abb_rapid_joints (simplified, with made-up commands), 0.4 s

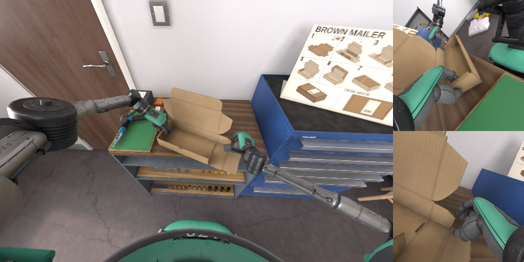R joints 25 49 -59 110 -18 -53 102, 502 -156 813, 41 23 -88, 89 -29 34, 27, tips 15 26 124, 21 68 125, 4 68 125, -12 69 122, -28 70 109. L joints 80 29 -112 38 -30 72 62, 550 208 815, 5 -9 -99, 29 95 -7, 3, tips 16 -48 121, 23 -66 125, 7 -67 125, -10 -43 55, -22 -42 51. Torso joints 297. Base. Head 3 45. Camera 108 4 1349, 65 4 -76, 5 -100 0
T_ROB_R: MoveAbsJ [25.3,49.1,-59.3,109.7,-17.6,-52.6,102.4], v10, fine, tool0;
T_ROB_R: g_MoveTo 27.0;
T_ROB_R: Set_thumb [15.1,25.7,124.4];
T_ROB_R: Set_index [21.2,67.7,125.3];
T_ROB_R: Set_middle [4.0,67.7,125.3];
T_ROB_R: Set_ring [-12.5,68.7,121.6];
T_ROB_R: Set_little [-28.0,70.0,109.4];
T_ROB_L: MoveAbsJ [80.4,28.6,-112.2,38.5,-30.4,72.0,62.4], v10, fine, tool0;
T_ROB_L: g_MoveTo 3.2;
T_ROB_L: Set_thumb [15.7,-48.4,121.0];
T_ROB_L: Set_index [23.4,-66.0,124.7];
T_ROB_L: Set_middle [7.3,-67.2,124.8];
T_ROB_L: Set_ring [-9.8,-42.7,55.0];
T_ROB_L: Set_little [-22.1,-41.5,51.0];
Set_torso [297.2];
Set_base [0.0,0.0,0.0];
Set_head [3.1,45.3];

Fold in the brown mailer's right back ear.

T_ROB_R: MoveAbsJ [24.6,47.0,-61.6,111.5,-17.0,-56.8,102.5], v100, fine, tool0;
T_ROB_R: g_MoveTo 27.3;
T_ROB_R: Set_thumb [15.0,24.9,124.4];
T_ROB_R: Set_middle [4.1,67.6,125.1];
T_ROB_R: Set_ring [-12.8,68.0,121.6];
T_ROB_R: Set_little [-28.0,70.1,109.4];
T_ROB_L: MoveAbsJ [78.9,25.8,-112.7,33.7,-30.6,73.5,62.4], v50, fine, tool0;
T_ROB_L: g_MoveTo 0.2;
T_ROB_L: Set_thumb [20.0,-74.2,104.9];
T_ROB_L: Set_index [21.4,-50.8,119.7];
T_ROB_L: Set_middle [5.7,-49.2,116.9];
T_ROB_L: Set_ring [-10.1,-42.6,56.8];
T_ROB_L: Set_little [-21.7,-41.5,51.1];
